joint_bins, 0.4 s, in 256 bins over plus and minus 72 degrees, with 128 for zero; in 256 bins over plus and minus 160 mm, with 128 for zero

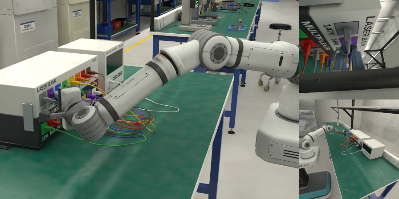R joints -51 72 49 -93 87 30, 699 444 144, 83 -56 1, 0 2 100, 9. Torso joints 421. Base. Camera 13 1368 521, 38 -87 -32, -91 -40 3

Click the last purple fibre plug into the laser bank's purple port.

128 129 126 128 128 127 1 128 128 128 128
